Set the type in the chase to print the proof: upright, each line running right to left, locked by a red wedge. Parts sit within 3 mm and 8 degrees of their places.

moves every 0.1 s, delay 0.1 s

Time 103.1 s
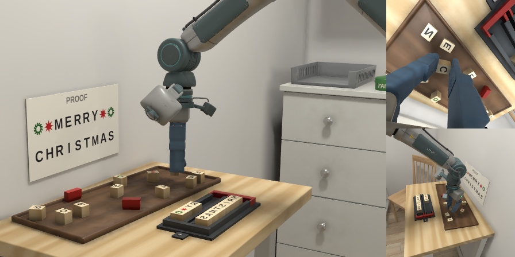C511 R491585556499599490498490401024e565469530

R538498471501469499500
R545498465500462499500
R548499462499460498500
R547500463499460498500
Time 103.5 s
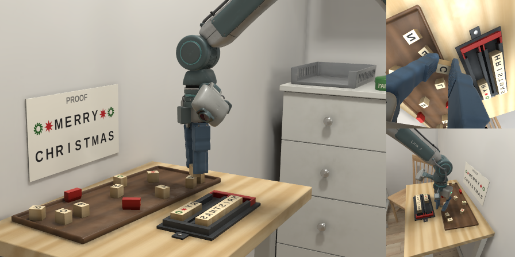C511 R506584545503600492540491409024e574460523

R542502468498464498500
R536502473498470498500
R525503481498478498500
R516503488499486498500
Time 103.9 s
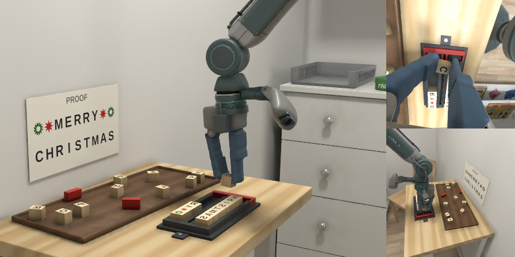C511 R524585532509599494580489441024e582453516

R508502495499494499500
hold
R501499500
hold
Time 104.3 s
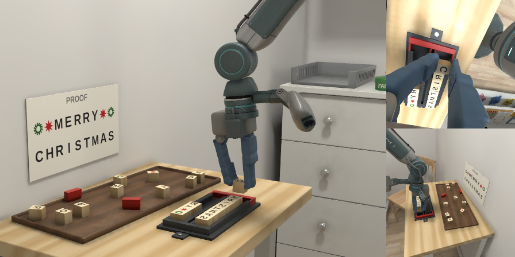C511 R528586528511599494587487453024e583452514

R500500500
R500505500
R501510500
R501511500
R501510500
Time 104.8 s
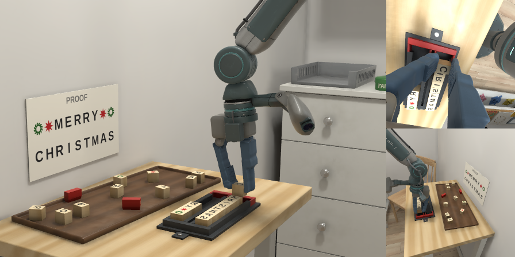C511 R528588528511599493587487452024e581453515

R501508500
R501507500
hold
hold
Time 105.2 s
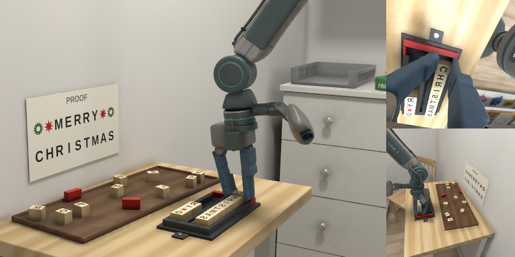C511 R527593528511599494587487452024e579455516

R501500500
hold
R501500500500500500510
R501500500500500500506
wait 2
R501498500
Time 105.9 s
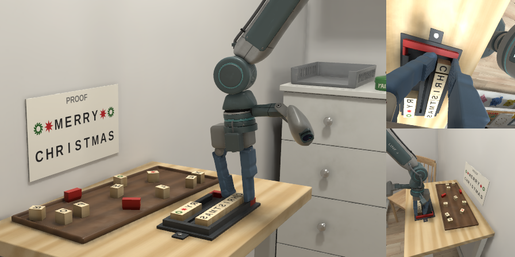C511 R528593528511599494587487452030e579455516

R501490500
R500481500
R497478499500498501500
R492481498500494502500
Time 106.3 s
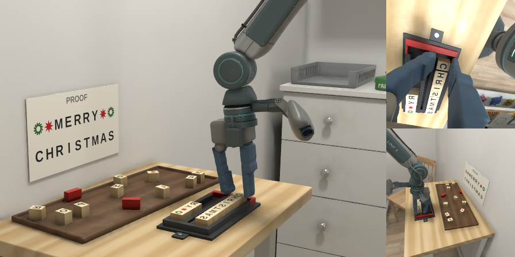C511 R527590528511599494587487452030e581454515

R480489496501488505500
R468496494501482507500
R454500492502474509500
R444501491504468511500
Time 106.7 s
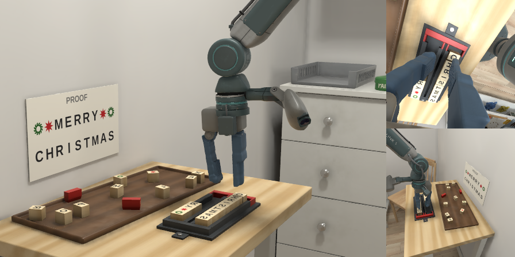C511 R521584527507600495593492463030e581453513

R439501489506466512500
R438500489507466512500
R437499490508466512500
R436499490509466511500
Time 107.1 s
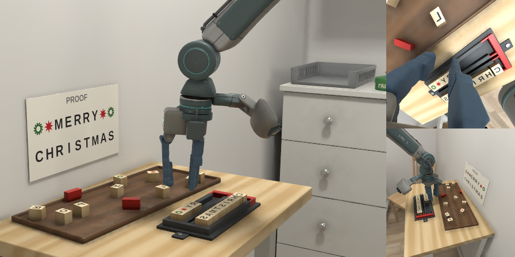C511 R494585522490600502598509515030e572459510

R435499489511466510500
R435498490513466510500
R435497489514467510500
R435497489515467510500
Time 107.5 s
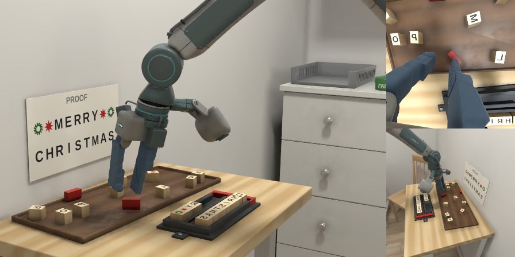C511 R466585518474596508577515562030e561468506

R434497489517468509500
R436497489518469508500
R442498489517473507500
R452499491515478506500
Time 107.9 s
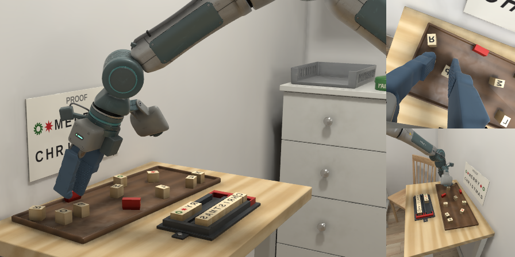C511 R442585513460591513543506590030e549481502

R466499494511485505500
R479499497507490504500
R491499499
R498499500
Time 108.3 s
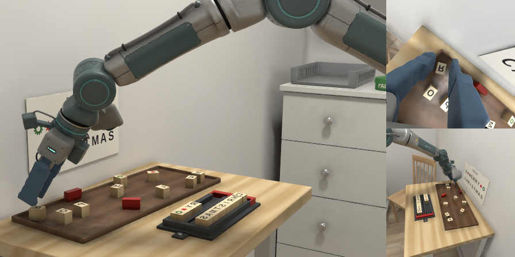C511 R424585509451585517516489598030e543491499

hold
R501498500500500501500
hold
hold
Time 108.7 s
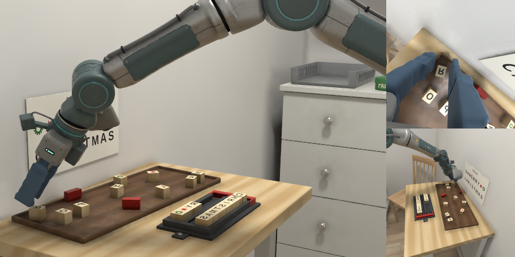C511 R422585509449584517513488598030e542491499

hold
hold
R502498501
R502497502
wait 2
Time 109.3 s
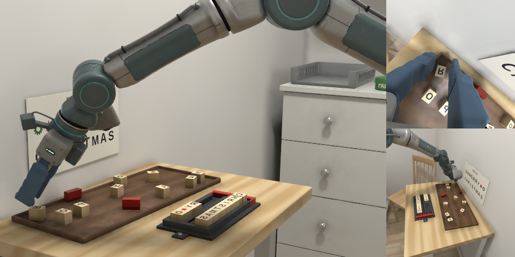C511 R422585509448584517513488598030e543491499

R502499500
hold
R502500500500500500494
R501502500
R501504500
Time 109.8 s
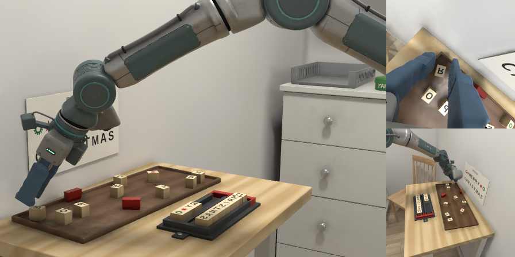C511 R422585509449584517513488598030e543491499

R501504500
R502506500
R502509500
R501509500
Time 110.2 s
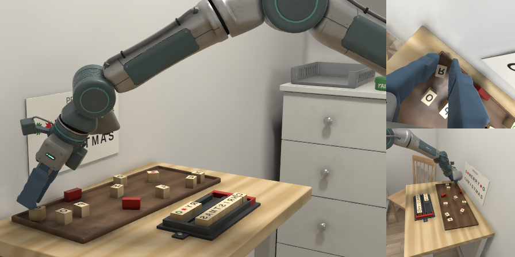C511 R422588509449584517513488598024e542492499

R501507500
R502503500
R502500500
hold
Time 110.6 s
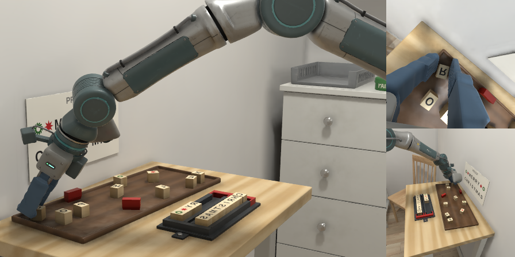C511 R422592509449584517513488598024e541494499

hold
R501499501500500500485
hold
hold
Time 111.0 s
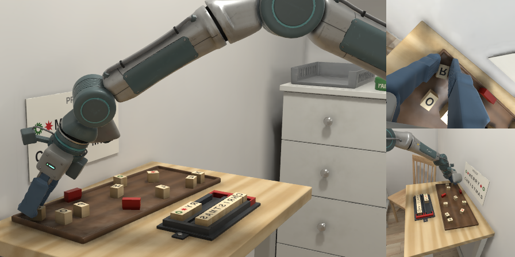C511 R422592509449584517513488598018e541494499

R502498500
R502496500
R502488500
R502480500
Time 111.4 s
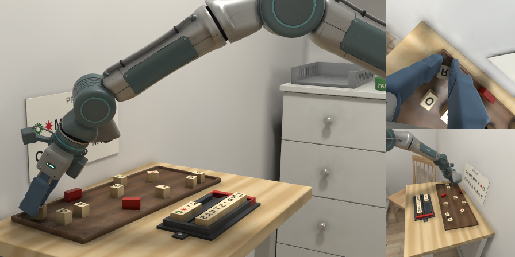C511 R422592509449584517513488598017e541494499

R505477501498503500500
R509480502494507499500
R517487504488515498500
R527495506482524496500
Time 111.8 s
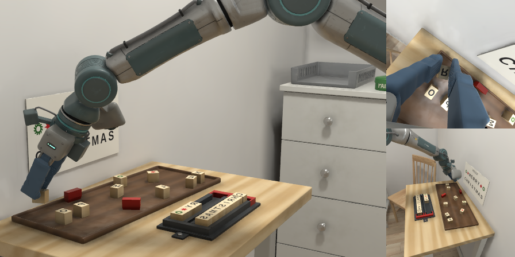C511 R425583509451585516520494598017e544489500

R538500508476536494500
R547503509472544492500
R552503507471549489500
R552502506473550487500
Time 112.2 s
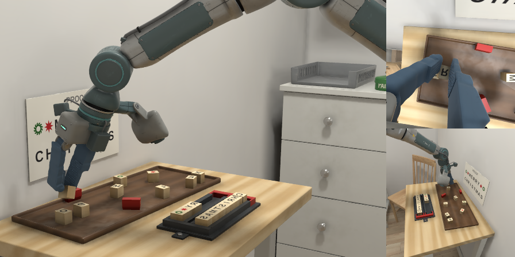C511 R441584513465593507569521569017e548482504

R552501505476551485500
R552501504479552483500
R551499502482552481500
R550498502485552480500
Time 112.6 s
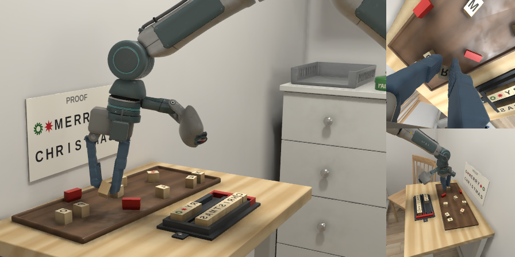C511 R459585514483598495598517505017e554476509

R549497502489553478500
R548496501491553476500
R546495501494552474500
R546496502497551472500
